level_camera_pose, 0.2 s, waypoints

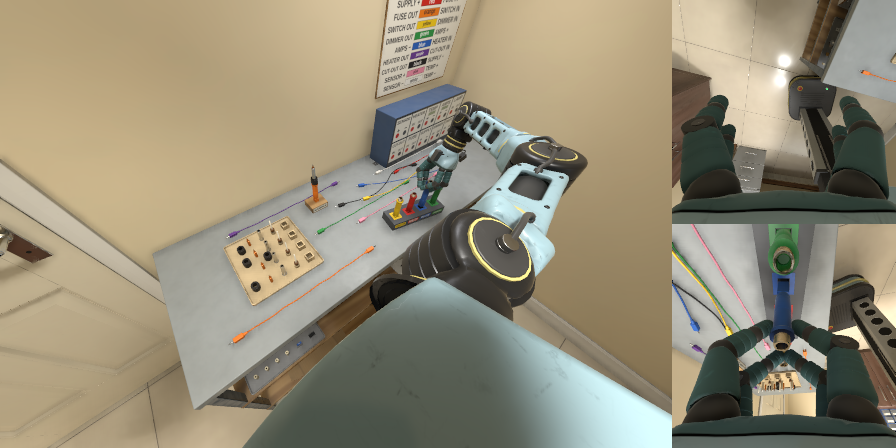R 295 481 573, -31 94 -14, 41 0 -91, 15, tips 19 -17 131, 19 14 131, -19 7 128, -19 -7 128. L -433 293 -79, 0 100 0, 62 0 78, 112, tips 19 66 131, 19 -66 131, -19 -66 131, -19 66 131. Base. Head -52 50. Camera 620, 0 76 65, 100 0 0
R574620393469594486541500409015t500500500i500500500m500500500r500500500 L392573230500600500562500578112t500500500i500500500m500500500r500500500 B500500500 E500500

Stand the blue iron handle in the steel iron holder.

R574622393469594486541500409000t500507498i500489496m500497499r500503499 E501500
